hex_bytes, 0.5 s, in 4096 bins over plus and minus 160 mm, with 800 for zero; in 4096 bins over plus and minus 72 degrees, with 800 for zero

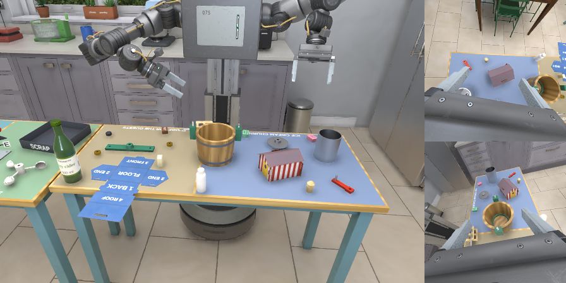R -119 378 1008, 84 55 1, 0 2 -100, 110. L 358 323 964, -14 81 -58, -96 2 26, 110. Base. Camera 702, 0 52 85, 100 -1 0

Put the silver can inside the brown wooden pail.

80080080080080080000075756C7B089F834745000800800800
